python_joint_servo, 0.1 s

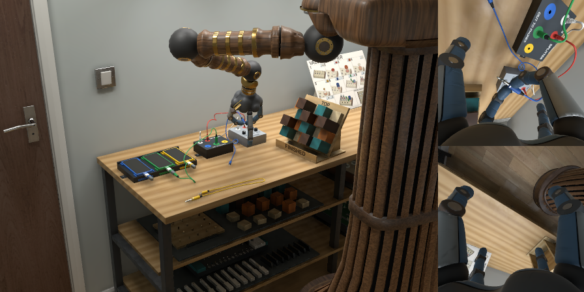R joints 100 83 -88 134 86 -96 -57, 411 -497 283, 0 0 -100, 0 100 0, 195, tips 0 -110 179, 109 0 179, 0 109 179, -109 0 179. L joints 62 90 -118 126 52 -58 -24, 606 271 127, 35 -6 -94, 18 98 1, 6, tips 0 12 162, 115 0 177, 0 -14 162, -116 0 177. Torso joints 404. Base. Camera -1331 1165 938, 85 -34 -39, -38 -93 -1
right.servo_j([1.751, 1.443, -1.544, 2.333, 1.495, -1.677, -0.995])
right.gripper.move(0.195)
right.move_thumb(0.000, -0.110, 0.179)
right.move_index(0.109, 0.000, 0.179)
right.move_middle(0.000, 0.109, 0.179)
right.move_ring(-0.109, 0.000, 0.179)
left.servo_j([1.083, 1.569, -2.060, 2.194, 0.906, -1.013, -0.416])
left.gripper.move(0.006)
left.move_thumb(0.000, 0.012, 0.162)
left.move_index(0.115, 0.000, 0.177)
left.move_middle(0.000, -0.014, 0.162)
left.move_ring(-0.116, 0.000, 0.177)
torso.move(0.404)
base.move(0.000, 0.000, 0.000)

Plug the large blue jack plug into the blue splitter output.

left.servo_j([1.077, 1.605, -2.085, 2.175, 0.978, -0.922, -0.596])
left.gripper.move(0.000)
left.move_thumb(0.000, 0.008, 0.159)
left.move_index(0.116, 0.000, 0.177)
left.move_middle(0.000, -0.006, 0.157)
